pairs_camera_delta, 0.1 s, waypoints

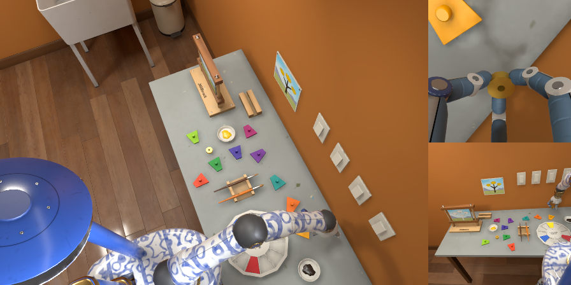R 454 348 1365, 32 33 89, 87 -48 -13, 24, tips 0 -19 145, 18 10 146, -18 9 145. Base. Camera 2285, -8 -43 -90

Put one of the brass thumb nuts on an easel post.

position x=+4 y=+4 z=-33 rotation rx=-3.5 ry=+7.9 rz=-19.0 grip=-15 thumb thumb_x=+0 thumb_y=+15 thumb_z=-8 index index_x=-24 index_y=-13 index_z=-15 middle middle_x=+23 middle_y=-12 middle_z=-13 | base forward=+0 left=+0 turn_left=+0.0
